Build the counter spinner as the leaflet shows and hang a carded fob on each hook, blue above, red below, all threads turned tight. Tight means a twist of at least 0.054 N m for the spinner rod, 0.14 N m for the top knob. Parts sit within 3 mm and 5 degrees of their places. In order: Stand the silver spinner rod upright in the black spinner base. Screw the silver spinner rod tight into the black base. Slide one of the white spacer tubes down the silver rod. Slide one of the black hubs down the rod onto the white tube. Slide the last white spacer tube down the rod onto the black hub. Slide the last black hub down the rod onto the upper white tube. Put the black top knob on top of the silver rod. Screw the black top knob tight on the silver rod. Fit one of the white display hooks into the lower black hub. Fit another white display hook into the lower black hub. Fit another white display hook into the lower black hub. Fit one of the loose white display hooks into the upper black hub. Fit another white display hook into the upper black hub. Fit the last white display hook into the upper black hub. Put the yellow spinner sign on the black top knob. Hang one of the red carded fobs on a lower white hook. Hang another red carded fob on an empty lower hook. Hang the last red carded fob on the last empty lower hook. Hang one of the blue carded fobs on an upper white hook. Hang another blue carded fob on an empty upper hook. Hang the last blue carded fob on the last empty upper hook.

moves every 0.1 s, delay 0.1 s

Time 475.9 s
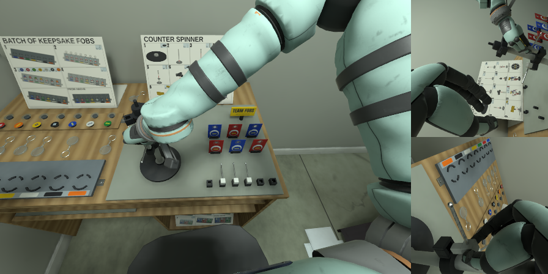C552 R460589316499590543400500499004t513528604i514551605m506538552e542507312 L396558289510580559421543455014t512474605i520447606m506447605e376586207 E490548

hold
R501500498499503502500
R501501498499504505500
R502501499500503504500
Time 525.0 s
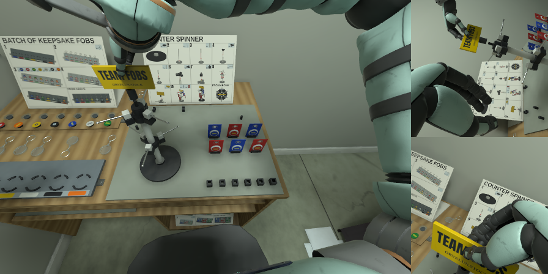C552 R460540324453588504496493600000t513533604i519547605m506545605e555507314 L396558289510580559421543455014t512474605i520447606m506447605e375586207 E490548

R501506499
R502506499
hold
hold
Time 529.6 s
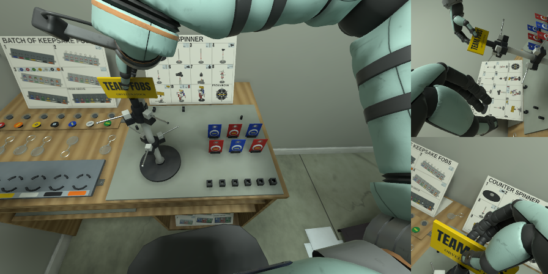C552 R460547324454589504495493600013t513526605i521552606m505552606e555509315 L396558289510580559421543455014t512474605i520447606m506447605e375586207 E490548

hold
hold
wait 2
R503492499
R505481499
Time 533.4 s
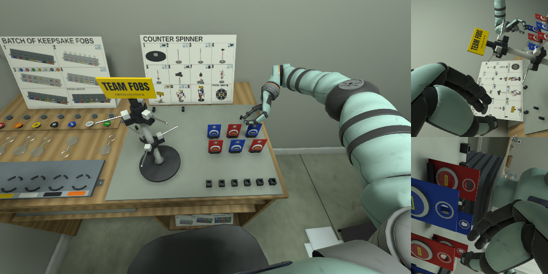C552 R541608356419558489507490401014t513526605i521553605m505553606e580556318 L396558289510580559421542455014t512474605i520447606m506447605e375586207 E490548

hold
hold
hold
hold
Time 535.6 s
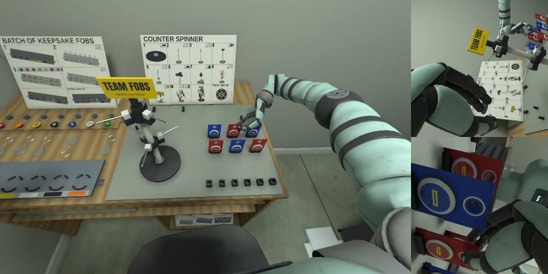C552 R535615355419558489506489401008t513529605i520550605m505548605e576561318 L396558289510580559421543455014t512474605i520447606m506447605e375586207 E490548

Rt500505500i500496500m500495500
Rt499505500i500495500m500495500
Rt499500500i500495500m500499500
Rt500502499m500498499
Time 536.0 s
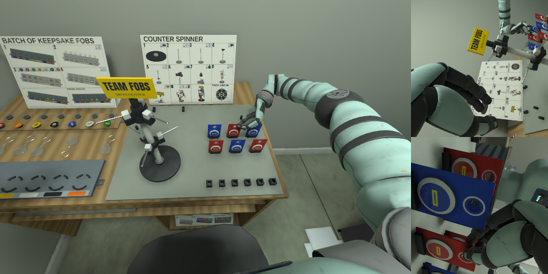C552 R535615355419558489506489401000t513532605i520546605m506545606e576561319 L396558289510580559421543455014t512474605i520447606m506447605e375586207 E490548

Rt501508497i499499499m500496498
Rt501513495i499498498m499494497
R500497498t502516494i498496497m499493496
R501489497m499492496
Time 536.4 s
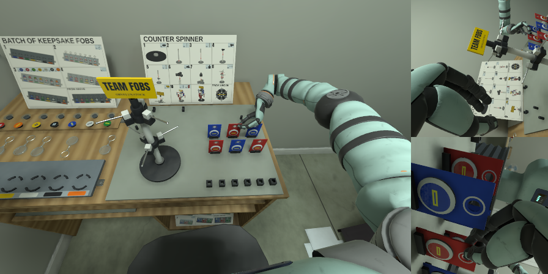C552 R535615355419558489506489401000t513534604i520544605m505544606e577560318 L396558289510580559421543455014t512474605i520447606m506447605e375586207 E490548

R501479494t502514495
R502468484500501500500
R503460473t501513495
R503456466e542464479
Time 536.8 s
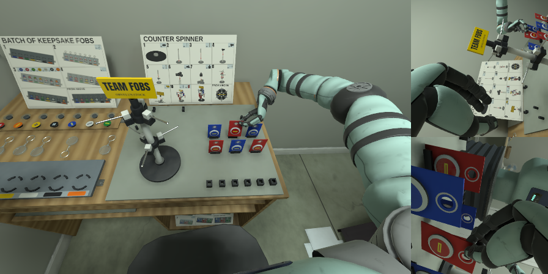C552 R536605351420559490505490401000t513535604i519545605m506544605e591550314 L396558289510580559421543455014t512474605i520447606m506447605e375586207 E490548

R502454463
R498454461
R493457460
R486461459
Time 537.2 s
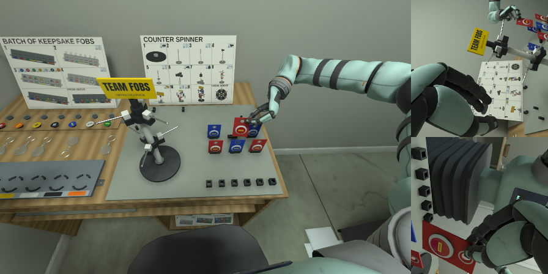C552 R535586335420559490505490401000t513535604i519545605m506544605e605537304 L396558289510580559421543455014t512474605i520447606m506447605e375586207 E490548

R479465459
R471472459500500501500
R464478460
R460483461e492491505
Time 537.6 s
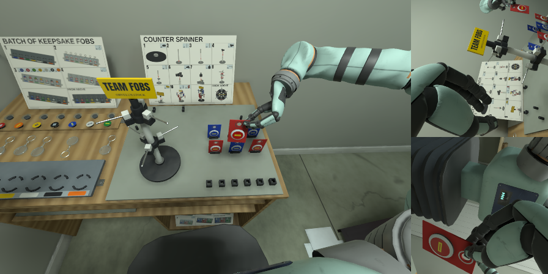C552 R524573318420559491504491401000t513535604i519545605m506544605e609531299 L396558289510580559421543455014t512474605i520447606m506447605e375586207 E490548

R457486463499500501500
R455489464
R454493466
R453501471500501501500
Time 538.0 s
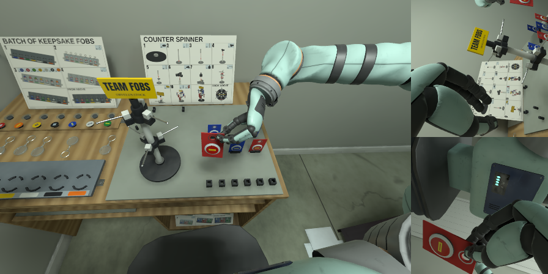C552 R504568302420559490504490401000t513535604i519545605m506544605e601529306 L396558289510580559421543455014t512474605i520447606m506447605e375586207 E490548

R452509477
R454518485
R458524493t499512495i500494498e457514523
R464528499500501500500e462515518
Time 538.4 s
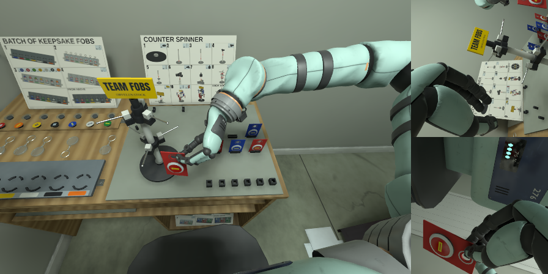C552 R484574294419558491504490401000t513535604i519546605m506543605e584533317 L396558289510580559421542455014t512474605i520447606m506447605e375586207 E490548

R469529503
R473528505
R477527506
R482522506
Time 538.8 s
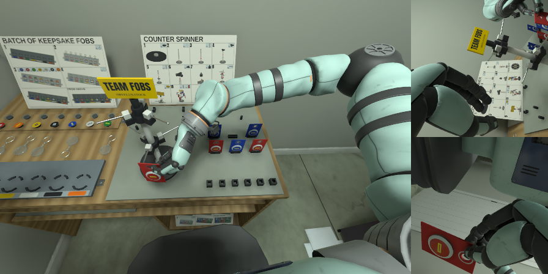C552 R470586296420559491504489401000t513534604i520545605m506544605e571542321 L396558289510580559421543455014t512474605i520447606m506447605e375586207 E490548

R486518505
R493510503
hold
R501499499t500513495i499496498
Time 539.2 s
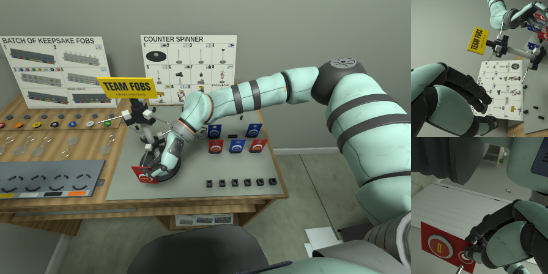C552 R465593298419559491503489401000t513534604i520545605m506544605e567545322 L396558289510580559421543455014t512474605i520447606m506447605e376586207 E490548

hold
hold
hold
hold
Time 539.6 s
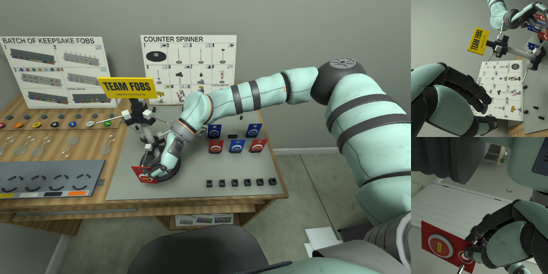C552 R465593298419559491503490401000t513534604i520545604m506544605e567545322 L396558289510580559421543455014t512474605i520447606m506447605e375586207 E490548

R501499500
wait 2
R502498499
hold
R501499500503498502500
R500499502510494504500
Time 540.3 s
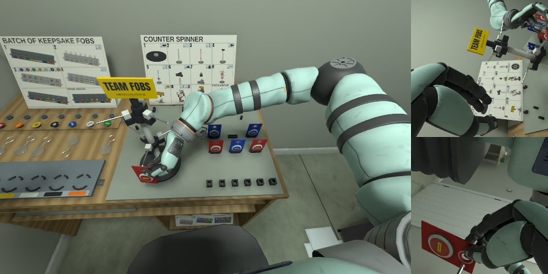C552 R465593298419558492503490401000t513534604i520545604m506544605e567545322 L396558289510580559421543455014t512474605i520447606m506447605e375586207 E490548

R500499506511493504500
R501500512506496502500i498496499m499492495
R502500517502499501500
R502501518
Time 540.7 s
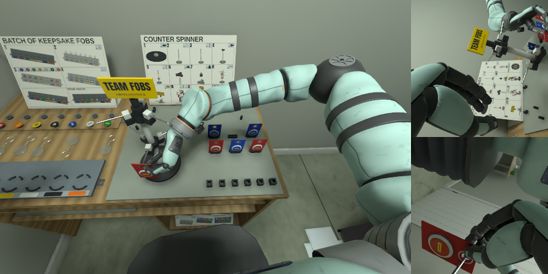C552 R465593302417556492511502401000t513534604i520546605m506543605e566545323 L396558289510580559421543455014t512474605i520447606m506447605e376586207 E490548

R502503515501499500500
R502504509
R501503504500499500500
R501501501
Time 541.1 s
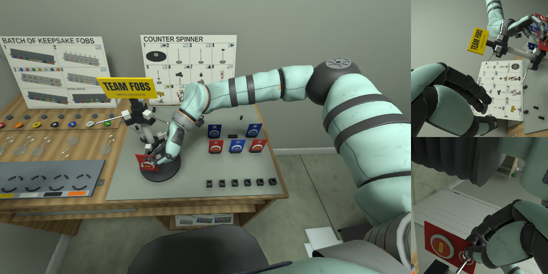C552 R465595308417556491512503401000t513534604i519546605m506543605e564546322 L396558289510580559421543455014t512474605i520447606m506447605e375586207 E490548

hold
hold
Rt500511496m499494497
Rt500505499i500498500m499497499
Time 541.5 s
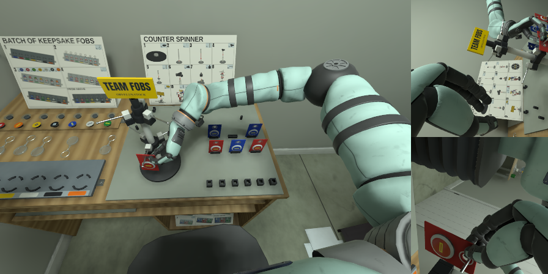C552 R465596308417556491513502401000t513534604i519546605m506543605e564546323 L396558289510580559421543455014t512474605i520447606m506447605e375586207 E490548

Rt500499500i500501500m500501500
Rt500499500
Rt500498499i500502499m500502499
Rt500498500i500503500m500502500
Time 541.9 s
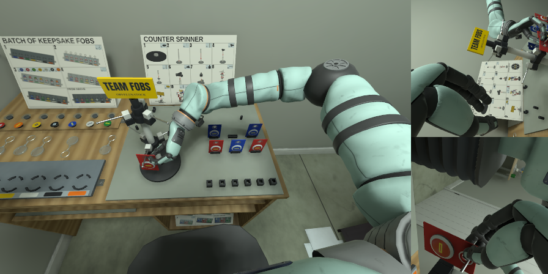C552 R465595308417556491513502401001t514532605i519547605m506545605e564546323 L396558289510580559421543455014t512474605i520447606m506447605e375586207 E490548

Rt500496500i500505500m500505500
Rt499494500i500505500m500507500
Ri500503500
Rm499504500
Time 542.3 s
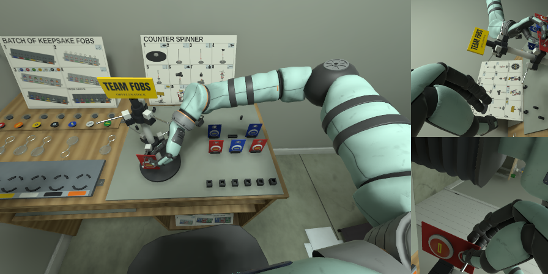C552 R465595308417556491513502401012t513527604i519552605m506551605e564546323 L396558289510580559421543455014t512474605i520447606m506447605e375586207 E490548

hold
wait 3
R502498499
R508493499
R516487500
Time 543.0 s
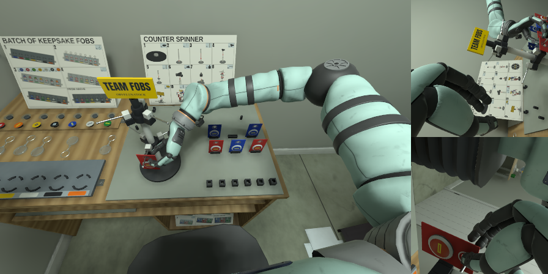C552 R466594308417556491513502401014t513526604i519552605m505553605e566546322 L396558289510580559421543455014t512474605i520447606m506447605e376586207 E490548

R523489505500501492500
R527495512500503482500
R526501517500504475500
R524506520500504471500
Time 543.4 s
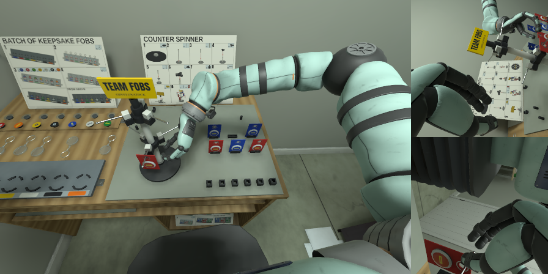C552 R477593313432573494509500400014t513526604i519552605m505553605e568535322 L396558289510580559421543455014t512474605i520447606m506447605e375586207 E490548

R523508521499504470500
R524509522499504469500e471477498
R524509522500503469500e466482498
R524510522500503469500
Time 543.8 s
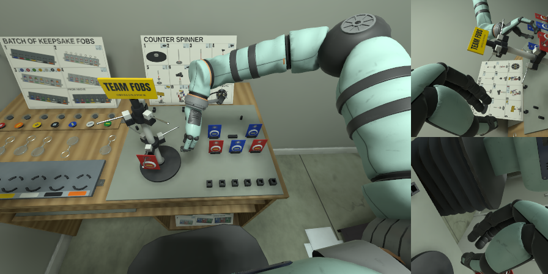C552 R489599323470595495502495400014t513526604i519552605m505553605e557526321 L396559289510580559421543455014t512474605i520447606m506447605e376586207 E490548

R524511521499503468500
R523511522499502468500
R522512521500502470500
R521514518500501474500
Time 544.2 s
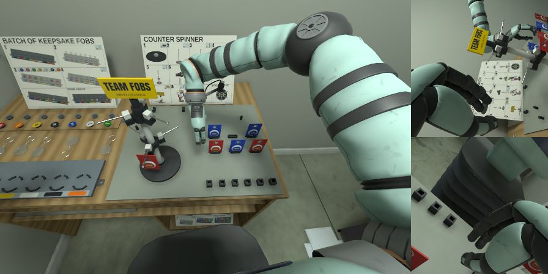C552 R500604333515599493496494400014t513526604i519552605m505553605e541529320 L396558289510580559421543455014t512474605i520447606m506447605e376586207 E490548

R516517511500501483500
R510519504501500492500
R507518500
R506514499
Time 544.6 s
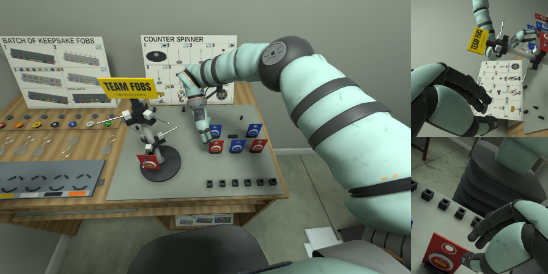C552 R505612336531595492494494400014t513526604i519552605m505553605e536536320 L396558289510580559421543455014t512474605i520447606m506447605e376586207 E490548

R504508499500500500500
hold
hold
hold
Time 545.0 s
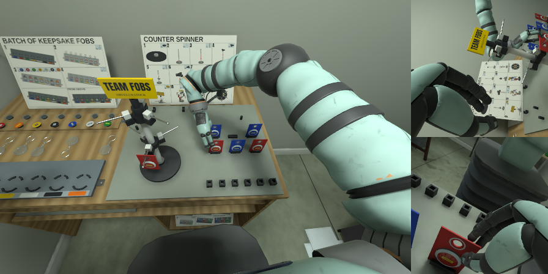C552 R506615336531595492494494400014t513526604i519552605m505553605e536538320 L396558289510580559421543455014t512474605i520447606m506447605e376586207 E490548

R502499498t500501500m500499500
Rt500504500i501496500m500496500
hold
Rt500504500i500496500m500496500
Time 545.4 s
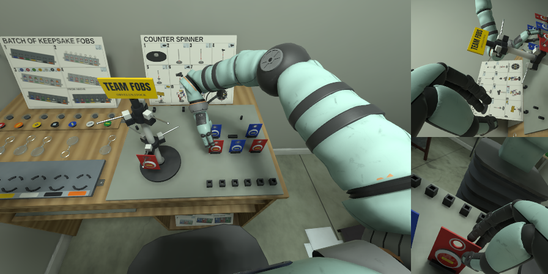C552 R506615336531595492494494400009t513529604i520550605m505550605e536538320 L396558289510580559421543455014t512474605i520447606m506447605e376586207 E490548

Rt500504500i500496500m500496500
Rt500504500i500496500m500496500
Rt500504500i500495500m500495500
Rt500504500i500495500m500495500
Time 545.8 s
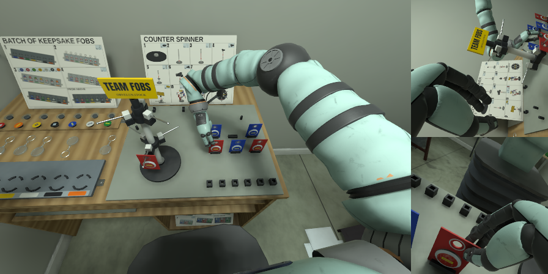C552 R506615336531595492494494400001t513532604i520545605m505546605e536538320 L396558289510580559421543455014t512474605i520447606m506447605e376586207 E490548

Rt500501500i499499500m500499500
R501497499t501507497i499498498m500498498
R501490500500501500500t501512495i498497498m500496497
R499481503500504500500t502514495i499495498m499495497
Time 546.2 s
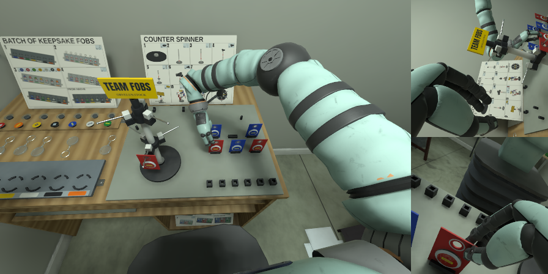C552 R506613336531595492494494400000t513534604i520544605m506545605e536537320 L396558289510580559421543455014t512474605i520447606m506447605e376586207 E490548

R492479514500514500500i499494498m499494497
R485481524500525500500t501511496
R480482525500530500500
R478482521501531501500
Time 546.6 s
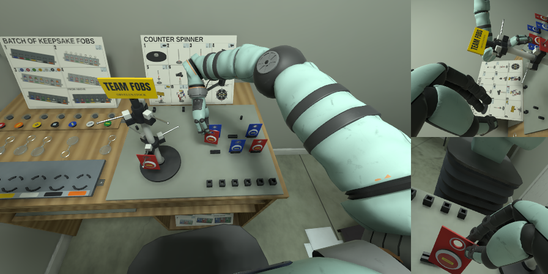C552 R499604344527595483462494408000t513535604i520544605m505545605e533541319 L396558289510580559421543455014t512474605i520447606m506447605e376586207 E490548

R477482511501531501500
R476482501500532500500
R474481492501532500500
R473481484501531501500e529466503
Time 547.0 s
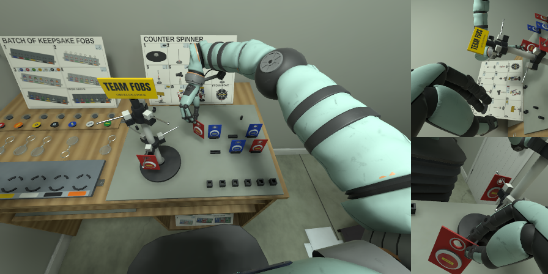C552 R488597346517595473424495435000t513535604i520544605m505545605e539536320 L396558289510580559421543455014t512474605i520447606m506447605e376586207 E490548

R477483483500525502500
R484488486499518502500
R492493492499510501500
hold
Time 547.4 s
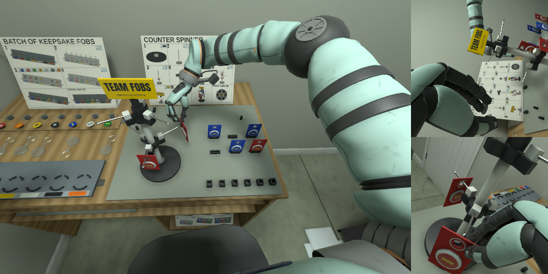C552 R480593341508595469409494458000t513535604i520544605m505545605e546528321 L396559289510580559421543455014t512474605i520447606m506447605e376586207 E490548

hold
hold
hold
hold
hold
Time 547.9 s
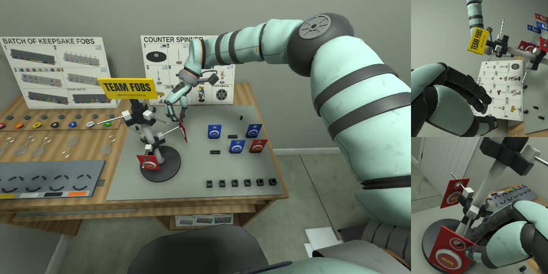C552 R480593341508595469409494458000t513535604i520544605m505545605e546527320 L396559289510580559421543455014t512474605i520447606m506447605e376586207 E490548

R502499498
R502499498501500500500
hold
hold
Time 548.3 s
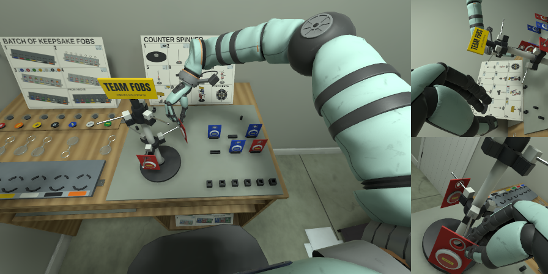C552 R480593341508595470409494458000t513535604i520544605m505545605e547527320 L396559289510580559421543455014t512474605i520447606m506447605e376586207 E490548

hold
R495500498497496502500
R488501496495493503500
R484502492
R483502488499499500500
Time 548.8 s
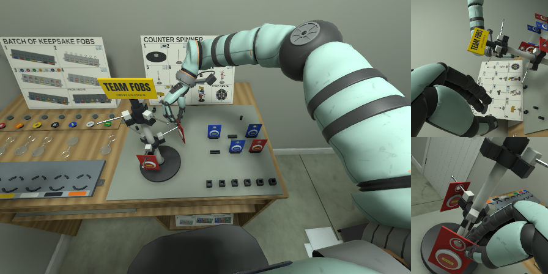C552 R476593340508594466412490453000t513535604i520544605m505545605e541531320 L396559289510580559421543455014t512474605i520447606m506447605e376586207 E490548

R487503489500501500500
R493504492500503500500
R498503495
hold
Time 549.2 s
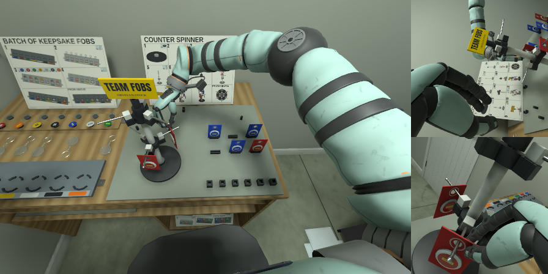C552 R471595336507594465411490455000t513535604i520544605m505545605e539532320 L396559289510580559421543455014t512474605i520447606m506447605e376586207 E490548

hold
hold
Rt501508497i498495498m500495498
Rt500503499i499498499m500498499
